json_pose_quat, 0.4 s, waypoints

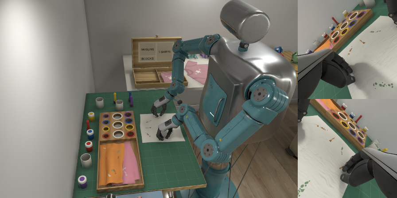R 326 -259 775, -3 -1 -100, 100 -3 -3, 10, tips 15 37 123, 21 59 125, 4 65 125. L 335 -58 775, -3 0 -100, -100 4 3, 10, tips 15 -34 125, 21 -58 125, 4 -60 125. Base. Camera 598 814 1696, -15 -80 -59, -99 15 4
{"right": {"position": [0.326, -0.259, 0.775], "rotation": [0.007, -0.719, -0.695, 0.014], "gripper": 0.010, "thumb": [0.015, 0.037, 0.123], "index": [0.021, 0.059, 0.125], "middle": [0.004, 0.065, 0.125]}, "left": {"position": [0.335, -0.058, 0.775], "rotation": [0.014, 0.694, -0.720, -0.010], "gripper": 0.010, "thumb": [0.015, -0.034, 0.125], "index": [0.021, -0.058, 0.125], "middle": [0.004, -0.060, 0.125]}, "base": [0.000, 0.000, 0.000]}

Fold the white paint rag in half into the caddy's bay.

{"right": {"position": [0.326, -0.259, 0.772], "rotation": [0.006, -0.722, -0.692, 0.005], "gripper": 0.000, "thumb": [0.016, 0.045, 0.120], "index": [0.021, 0.057, 0.123], "middle": [0.004, 0.063, 0.123]}, "left": {"position": [0.335, -0.058, 0.772], "rotation": [0.003, 0.694, -0.720, -0.004], "gripper": 0.026, "thumb": [0.015, -0.025, 0.124], "index": [0.022, -0.072, 0.126], "middle": [0.004, -0.072, 0.126]}}
